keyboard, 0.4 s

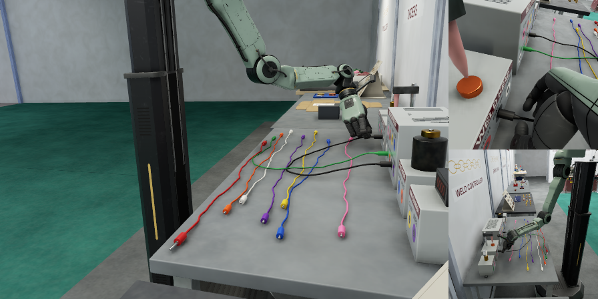R 516 324 1319, 44 90 -6, -42 15 -90, 11, tips 22 35 129, 23 77 131, 8 52 90, -14 49 80. Base. Camera 364, -1 25 97, 100 5 0

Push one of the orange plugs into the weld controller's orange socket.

> a48 r8 w28 k1 q13 x1
